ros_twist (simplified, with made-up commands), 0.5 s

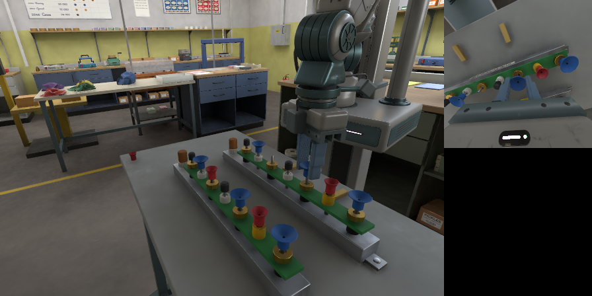R 506 196 103, 1 0 -100, 45 90 0, 31. Base. Camera 887 412 326, -58 -72 -40, -77 64 -4

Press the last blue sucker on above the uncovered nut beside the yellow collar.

twist: {linear: {x: -0.001, y: -0.001, z: -0.025}, angular: {x: 0.00, y: 0.00, z: 0.00}}
gripper: {position: 0.022}
cmd_vel: {linear: {x: 0.000, y: 0.000}, angular: {z: 0.000}}
